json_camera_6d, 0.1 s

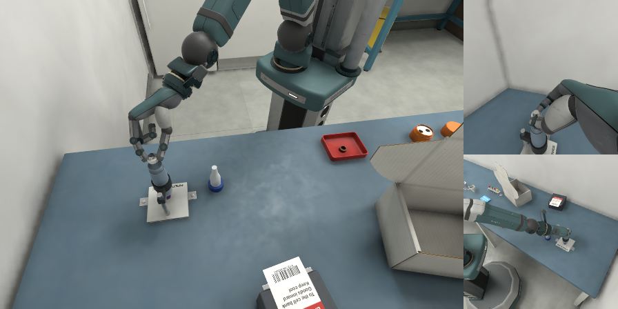R -162 0 512, 7 99 10, -98 8 -18, 5, tips 18 33 125, 15 62 125, 6 45 62. Base. Camera 576, 0 -63 -78
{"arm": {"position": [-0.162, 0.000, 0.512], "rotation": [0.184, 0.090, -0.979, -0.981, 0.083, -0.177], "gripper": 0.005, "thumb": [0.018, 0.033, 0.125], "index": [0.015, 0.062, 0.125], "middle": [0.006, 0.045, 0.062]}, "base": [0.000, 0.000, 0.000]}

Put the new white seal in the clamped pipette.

{"arm": {"position": [-0.162, 0.005, 0.518], "rotation": [0.183, 0.091, -0.979, -0.981, 0.085, -0.176], "gripper": 0.000, "thumb": [0.020, 0.066, 0.110], "index": [0.022, 0.029, 0.109], "middle": [0.006, 0.044, 0.063]}, "base": [0.000, 0.000, 0.000]}
